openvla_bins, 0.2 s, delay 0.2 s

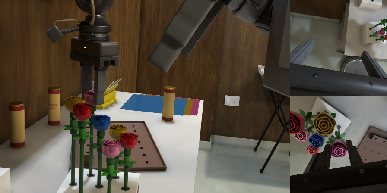R -112 0 795, -6 97 24, -67 -21 71, 35. L 33 -49 384, -53 78 33, 26 -22 94, 110. Base. Camera 451, 6 -97 -24

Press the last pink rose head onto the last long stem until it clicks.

128 130 128 128 128 128 1 128 128 128 128 128 128 255 128 128 128
